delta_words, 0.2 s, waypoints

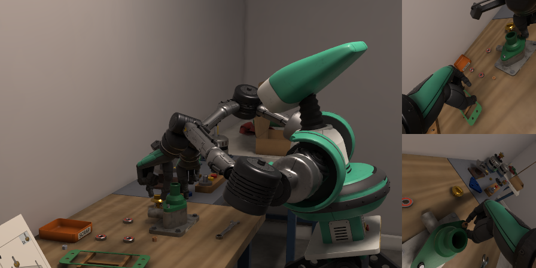R -52 488 1712, 0 100 -1, -12 1 99, 7, tips 5 30 124, 16 60 125, 7 44 74, -10 40 66, -21 39 60. L -111 410 1436, -1 100 0, 79 1 -62, 15, tips 15 -26 125, 15 -68 126, 6 -43 74, -10 -40 66, -22 -39 60. Base. Camera 575, 0 17 99, 100 -1 0

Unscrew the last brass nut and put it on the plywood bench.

R left 3 up 1 ccw 14 close 4t510505500i500498498m500500499r499501500l500500500 L left 1 tipaway 0 close 1t500500500i499500500m500500499r500500500l501500499 B500500500
